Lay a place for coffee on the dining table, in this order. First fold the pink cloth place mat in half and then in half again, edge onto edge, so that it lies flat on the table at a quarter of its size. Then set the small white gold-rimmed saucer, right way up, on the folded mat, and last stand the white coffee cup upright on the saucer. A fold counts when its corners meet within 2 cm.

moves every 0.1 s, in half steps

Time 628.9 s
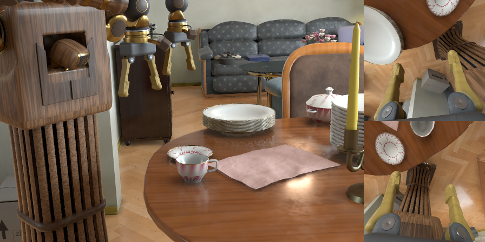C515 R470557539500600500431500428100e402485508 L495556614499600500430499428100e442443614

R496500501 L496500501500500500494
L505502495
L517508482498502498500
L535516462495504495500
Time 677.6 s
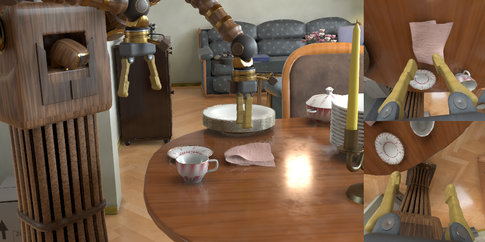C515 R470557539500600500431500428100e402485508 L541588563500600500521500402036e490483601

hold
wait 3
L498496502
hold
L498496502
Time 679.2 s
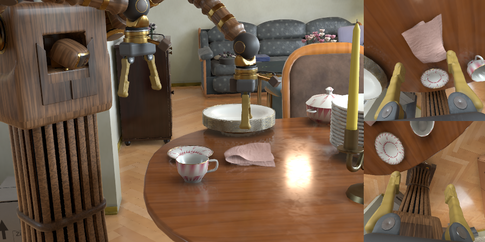C515 R470557539500600500431500428100e402485508 L542587562500600500482500402094e493484604

L507488494500604500500
L507488494500604500500
L507486496500606500500
L507486496500606500500
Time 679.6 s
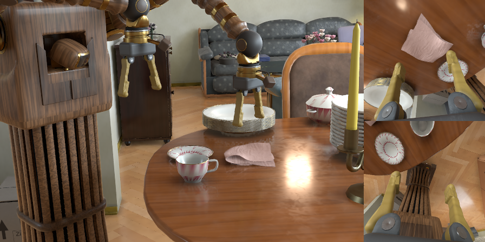C515 R470557539500600500431500428100e402485508 L544585561500600500427500431094e496486607

L507488496498604500500
L507488496498600500500
L507490496500592500500
L504490497500574500500
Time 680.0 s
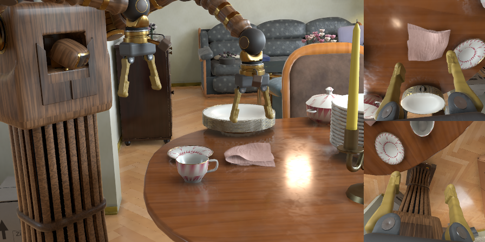C515 R470557539500600500431500428100e402485508 L546583560499600500402499479094e498488610

L502492500500554500500
L498494502500532500500
hold
L495498503500506498500
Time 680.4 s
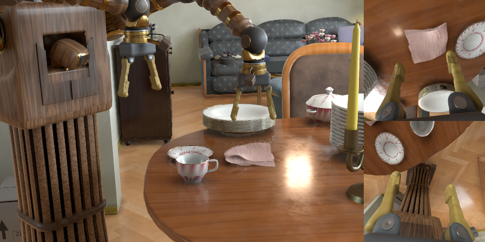C515 R470557539500600500431500428100e402485508 L547583559499600500400499502094e499489610

L495498503
hold
hold
L493516507500498500464
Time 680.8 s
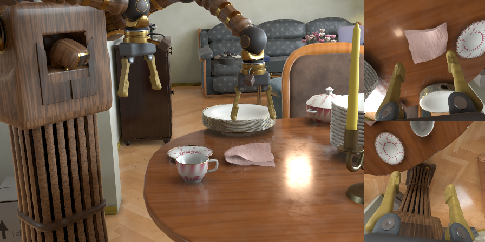C515 R470557539500600500431500428100e402485508 L546583559500600500400500503094e499488610

L490538510500494500500
L485568515500490500500
L481588518500486500500
L481590518500486500500
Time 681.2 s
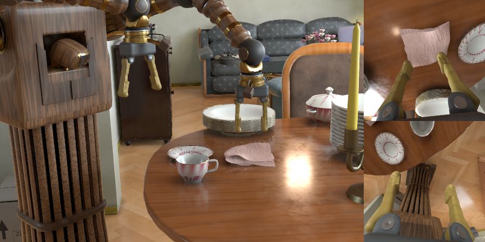C515 R470557539500600500431500428100e402485508 L545593560499600500400499498058e500492609

L483580518500488498500
L489564517500490498500
L491550518500490498500
L494538520500490498500
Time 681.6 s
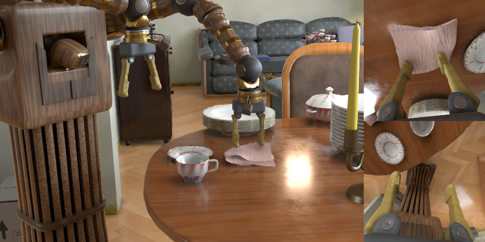C515 R470557539500600500431500428100e402485508 L544604562500600500400500492058e501498608

L493530524500488500500
L493522528500484500500
L492516530500482500500e509540502
L490508533500480500500
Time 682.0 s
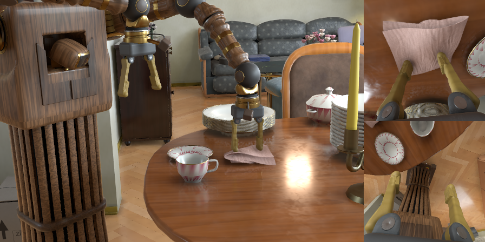C515 R470557539500600500431500428100e402485508 L543608566499600500401499484058e502500609

L491502535500478498500
L491498537500478498500
L491498535500480500500
L491498524500486500500
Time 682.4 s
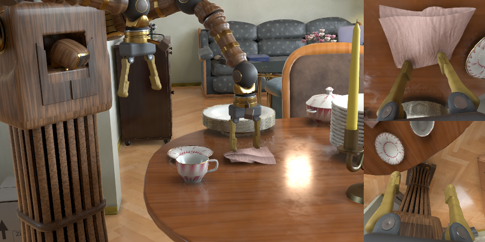C515 R470557539500600500431500428100e402485508 L542608571500600500404500473058e503497611

hold
hold
hold
hold
L496484503
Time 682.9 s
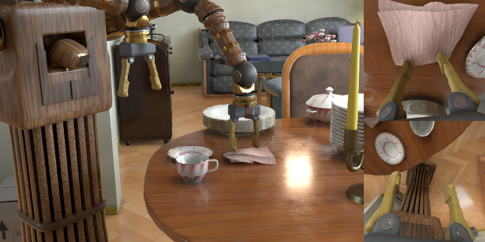C515 R470557539500600500431500428100e402485508 L542608572500600500404500471058e503496612

L498468502
L502446498500504500500
L506432491500510500500
L516424476500522500500
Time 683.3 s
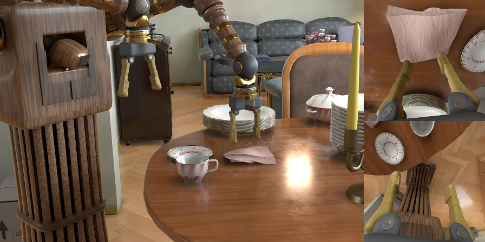C515 R470557539500600500431500428100e402485508 L543601571500600500404499473058e502492613

L525420462500530500500
L530422457502536500500
L532426455500536500500
L525438464500532500500
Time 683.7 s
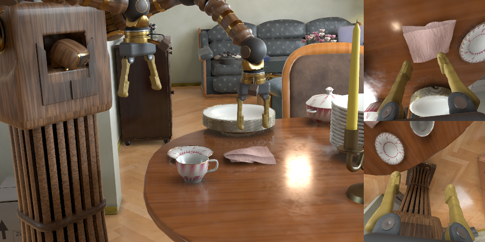C515 R470557539500600500431500428100e402485508 L547590565499600500401499489058e501491613

L517452474500524500500
L507470486
L501484494500508498500
hold
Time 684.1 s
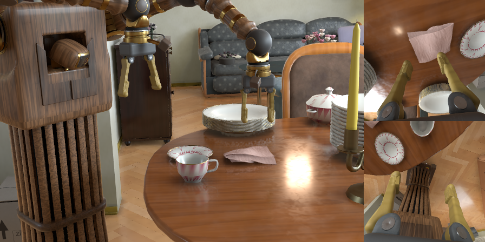C515 R470557539500600500431500428100e402485508 L550585561499600500400499500058e501492611

hold
hold
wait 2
L502500508495510497540
L508502511489520496540
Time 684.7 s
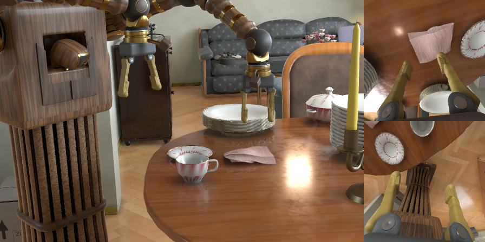C515 R470557539500600500431500428100e402485508 L550584561500600500400500500058e501491612

L517504515482536493540
L522506520476548491500
L527508521471556488500
L527508523469560488500
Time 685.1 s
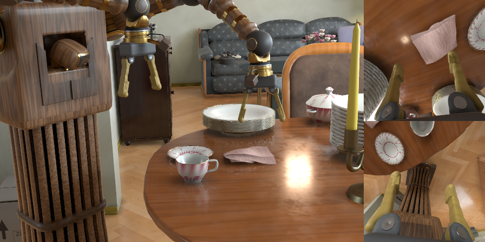C515 R470557539500600500431500428100e402485508 L554586562502599488403505523100e504491619

L529508521467560488500
L527508521467560488500
L527508523467560486500
L527508523467562486500
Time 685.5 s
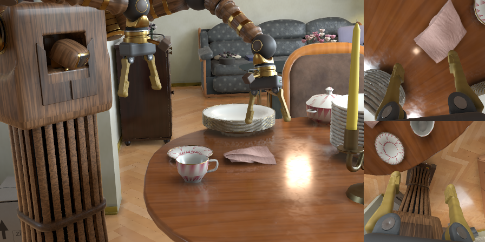C515 R470557539500600500431500428100e402486508 L558587565501596473413515547100e510496632

L527506523467562486500
L525508523469562488500
L525508523469562488500
L523512524469560488500
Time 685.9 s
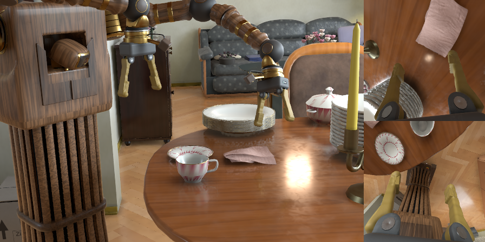C515 R470557539500600500431500428100e402485508 L563589568494589455437532571100e513506641

L517526523471554489500
L511540522476544491500
L501548516482530493500
L494546511
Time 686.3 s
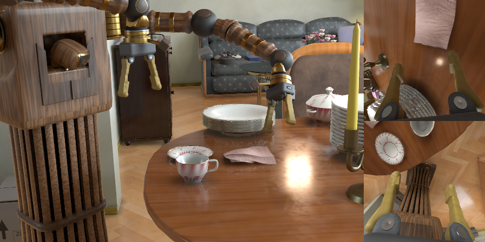C515 R470557539500600500431500428100e402485508 L567594570486583447457544579100e514519641

L489532508
hold
hold
L487496505
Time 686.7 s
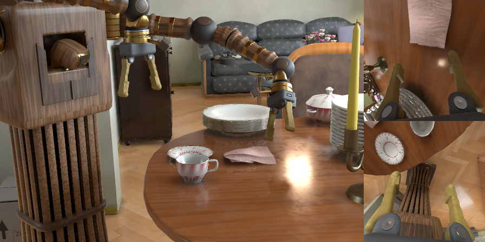C515 R470557539500600500431500428100e402485508 L567599571484582444461547580100e513524639

hold
hold
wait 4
L486492503509502492460
L486492501520506486460
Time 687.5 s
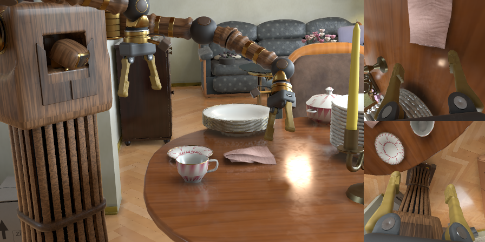C515 R470557539500600500431500428100e402486508 L567600570485582445461547580100e513523639

L485492495534510475460
L486492493544514467465
L486492491551516461500
L488490490555518458500
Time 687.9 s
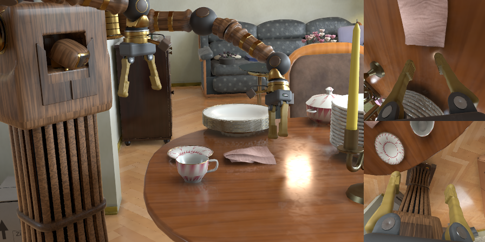C515 R470557539500600500431500428100e402485508 L566599568494593463473534590046e513514634

L488490490556518456500
L490488490556518456500
L490488490556518456500
L489486488555518458500
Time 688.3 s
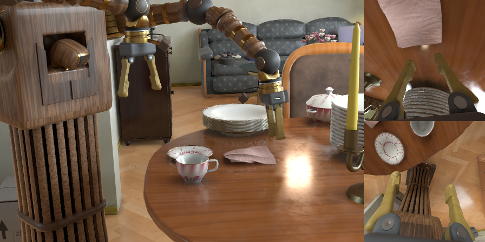C515 R470557539500600500431500428100e402485508 L565599566511599488486514598046e508505621

L486490480553516459500
L480492471548514464500
L474502462535512472500
L468510455
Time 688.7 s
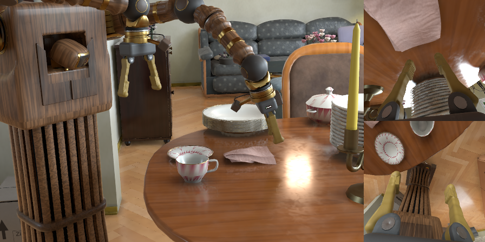C515 R470557539500600500431500428100e402485508 L563598562533593515495486599046e500504604

L467516458511504492500
L467518466
L473512479
hold
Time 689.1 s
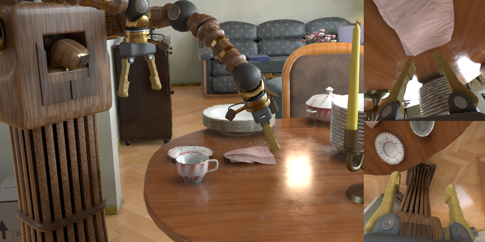C515 R470557539500600500431500428100e402485508 L560601555536592518496482598046e496510598

hold
hold
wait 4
L490498510
hold
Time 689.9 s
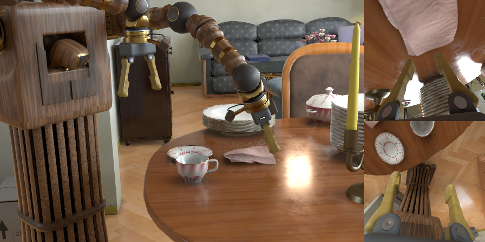C515 R470557539500600500431500428100e402485508 L560601554536591518496482598046e496510597

hold
L490512510
L490524512
L491536514
L491536514
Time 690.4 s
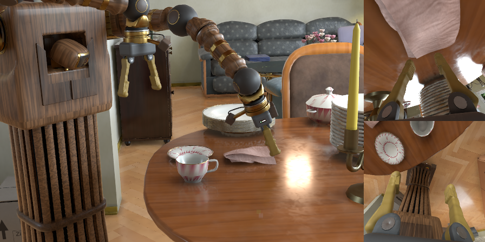C515 R470557539500600500431500428100e402485508 L560603554536592518496482598046e496513597

L489534515
L488526513
hold
L486506511
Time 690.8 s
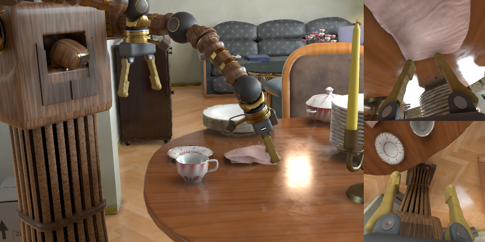C515 R470557539500600500431500428100e402485508 L561609555536591518496482598046e495518597

hold
hold
L484502511502502502500
hold
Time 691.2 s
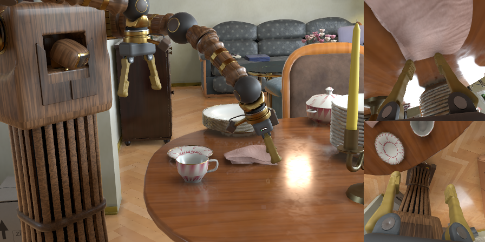C515 R470557539500600500431500428100e402485508 L561609555536591518496483598046e495518597

hold
hold
hold
L480502514
L480502514502500502492
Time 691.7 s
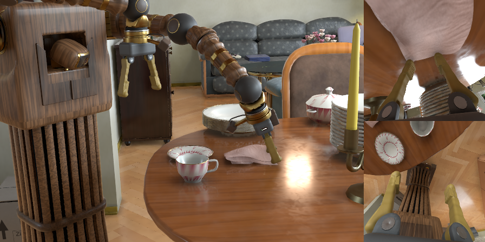C515 R470557539500600500431500428100e402486508 L561609554536591518496482598046e495519597

L484502520
L485502526502500500500
L488500531
L489500535
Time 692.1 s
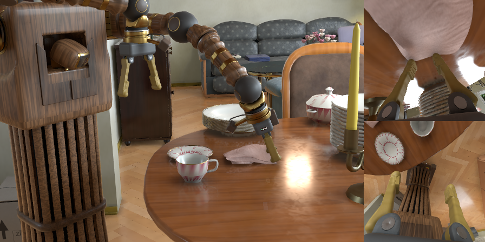C515 R470557539500600500431500428100e402485508 L561609556536591518496482598038e496517597

L489500535500502500500
L488500533e508528511
hold
hold
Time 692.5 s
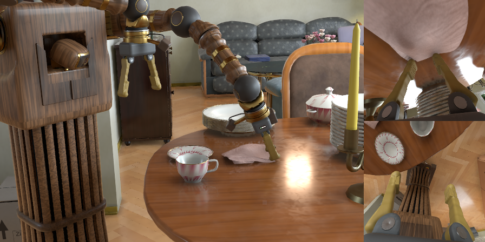C515 R470557539500600500431500428100e402486508 L561609560536592517496483598038e498514600

L490498512
hold
hold
hold
L491486506
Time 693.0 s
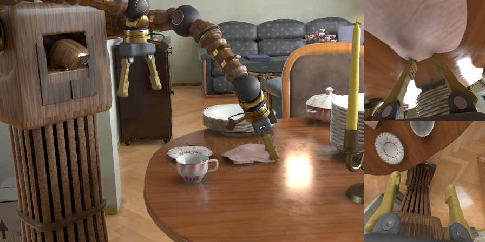C515 R470557539500600500431500428100e402486508 L561609560536592517496483598038e498513600

L493474506502500498500
L503462505499498494500
L515454503496496491500
L531452504491492484500
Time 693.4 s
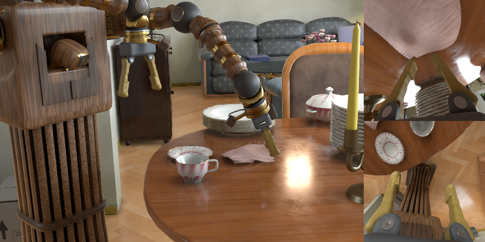C515 R470557539500600500431500428100e402486508 L562606560538591517495483598038e498510601

L546456503487488478500
L548464505487488476500
L541470502488490480500
L523478503493494485500
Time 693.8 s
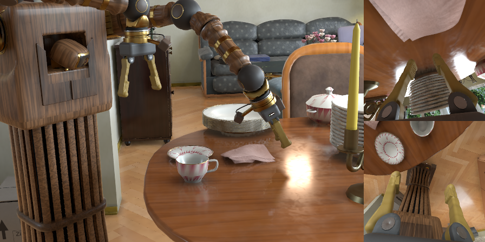C515 R470557539500600500431500428100e402486508 L570600560546588514488490599038e498508601

L509486504
hold
hold
hold
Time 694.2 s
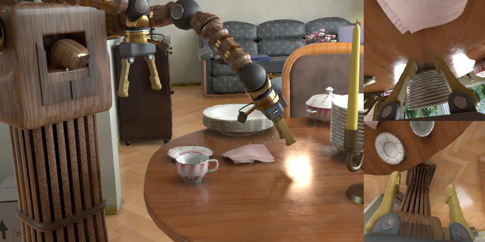C515 R470557539500600500431500428100e402486508 L572599560549586514486492599038e498508601

L491498508491498506540
L491500514482498514540
L488500521470494524540
L487502527462492532540
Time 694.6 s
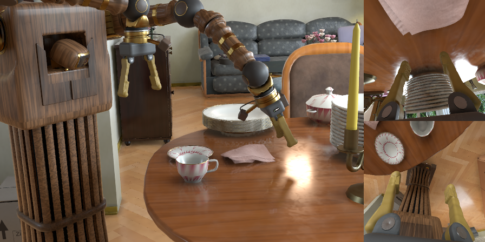C515 R470557539500600500431500428100e402486508 L571600561541591506484500599079e501507605

L487500527455492540531
L487500527451492542500
L488498529450492543500
L488498531450490543500
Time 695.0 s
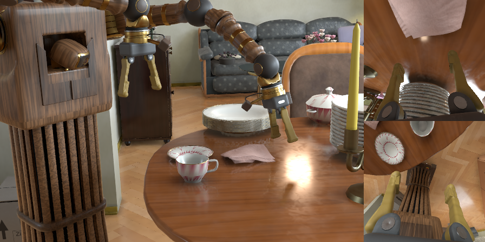C515 R470557539500600500431500428100e402486508 L570601564523597487478518596099e508507620

L488496531450490543500
L486498531450490545500
L486496529450490543500
L486496529453490542500
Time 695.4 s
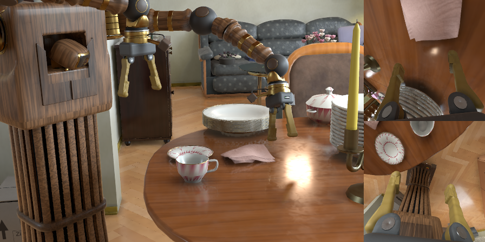C515 R470557539500600500431500428100e402486508 L569601569499591459465538586099e513515634

L485494527460492535500
L486494523469494527500
hold
L486494511489498508500
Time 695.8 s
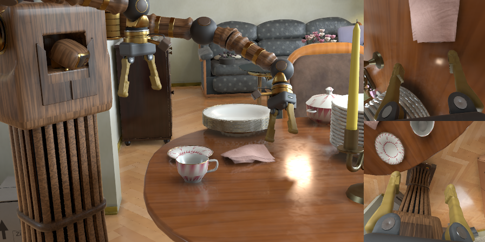C515 R470557539500600500431500428100e402486508 L569601571488583445456546578099e513524640

hold
L485494507
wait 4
L487494505
hold
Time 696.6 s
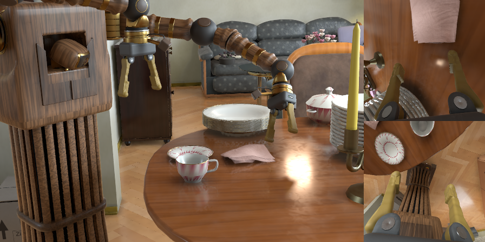C515 R470557539500600500431500428100e402486508 L569601571487582444456546577099e513524640

hold
L486482491
L485470475500502498500
L480462453499504494500
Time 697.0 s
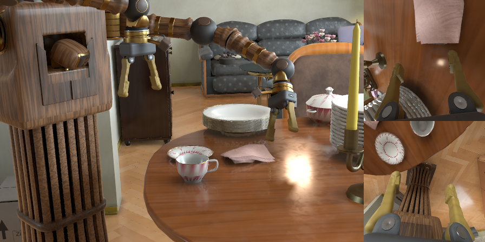C515 R470557539500600500431500428100e402486508 L569600569487582444456546577099e513524639

L475462436500506488500
L467470427498510480500
L459480420495512475500
L455488419494514471500
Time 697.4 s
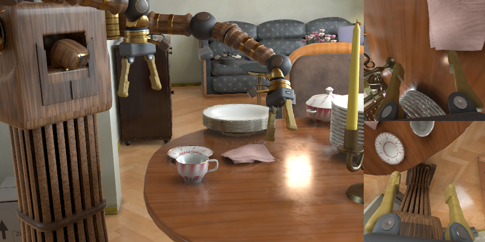C515 R470557539500600500431500428100e402486508 L565595556492582443465551578099e513520635

L455494421494516471500
L461502426495514475500
L466514435496512480500
L476524452
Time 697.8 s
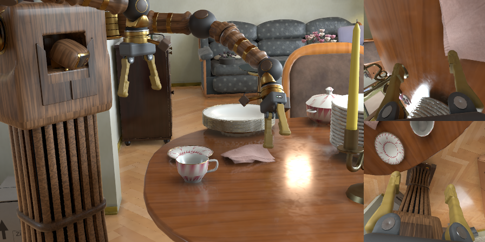C515 R470557539500600500431500428100e402486508 L560597544498581441478557579099e512518631

L483528467
L488522482
hold
hold
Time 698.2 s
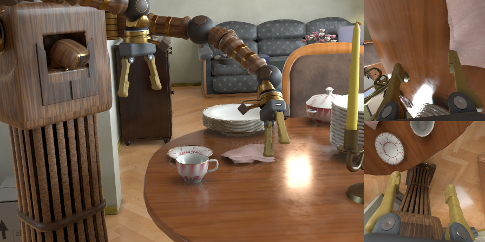C515 R470557539500600500431500428100e402486508 L559600540499580441479558579099e511522626

hold
hold
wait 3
L493496507
hold
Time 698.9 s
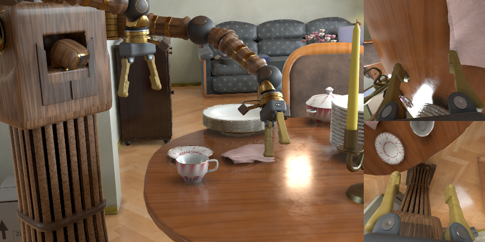C515 R470557539500600500431500428100e402486508 L560601540499580441479558579099e510522625

L491496508
hold
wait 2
L489504504
L488510502
